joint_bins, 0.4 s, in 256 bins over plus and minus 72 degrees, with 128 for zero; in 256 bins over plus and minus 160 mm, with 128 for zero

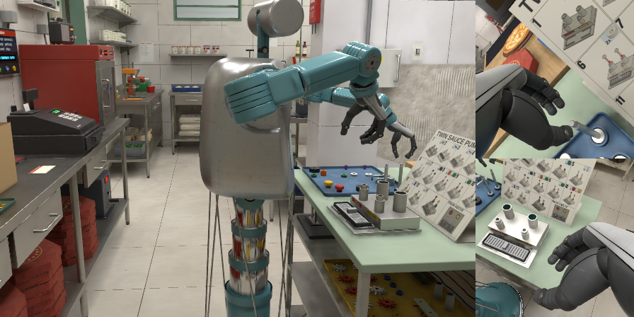R joints 97 107 -73 134 -63 78 -145, 258 -323 334, -35 43 -83, 94 13 -33, 40, tips 15 19 125, 21 74 125, 4 74 125. L joints 80 41 -87 84 53 -57 50, 607 226 154, 0 0 -100, -100 6 0, 26, tips 15 -26 124, 24 -67 125, 7 -67 125. Torso joints 401. Base. Camera -53 -1414 529, 1 97 -23, 100 -1 0

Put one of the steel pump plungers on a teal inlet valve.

128 128 128 128 128 128 128 107 128 128 128 128 128 128 128 128 128 126 127 128 126 126 130 128 71 128 128 128 128 128 128 128 128 128 128 128 128 128
